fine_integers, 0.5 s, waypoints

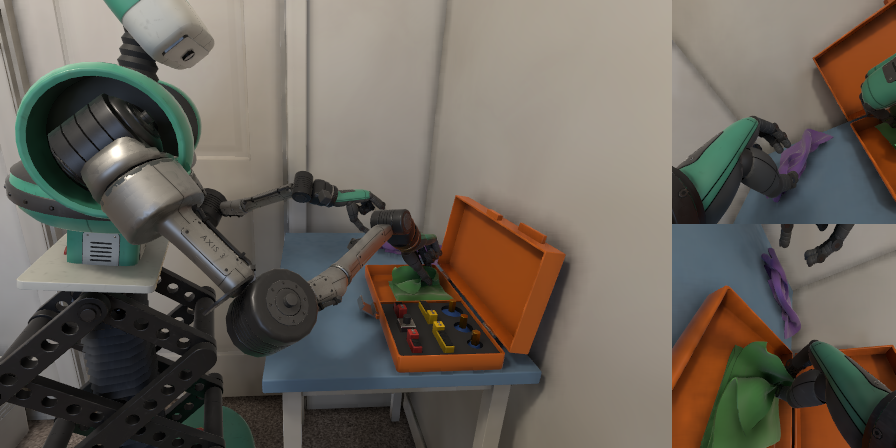R 637 -75 792, 47 -18 -86, 53 84 11, 0, tips 14 36 126, 24 51 126, 7 52 126, -10 41 61, -22 40 55. L 582 123 863, 54 -7 -84, -84 -4 -53, 36, tips 15 -21 124, 24 -72 125, 6 -72 125, -10 -40 66, -21 -40 59. Base. Camera 187 -756 1175, 29 90 -31, 95 -30 3
63717,-7520,79241,7643,25027,-512,0,1426,3625,12574,2391,5065,12582,680,5180,12641,-960,4095,6143,-2171,3991,5501,58167,12281,86270,-19506,19079,-6455,3552,1497,-2134,12442,2418,-7195,12506,623,-7177,12539,-1006,-3998,6591,-2107,-3951,5922,0,0,0

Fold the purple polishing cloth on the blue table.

63720,-7519,79237,7644,25026,-513,2229,1541,2791,12411,2320,6554,12545,630,6612,12537,-1013,3988,6607,-2132,3883,5958,58174,12285,86270,-19505,19078,-6455,3551,1490,-2185,12439,2415,-7199,12504,616,-7240,12550,-1016,-4010,6544,-2157,-3959,5872,21,3,2
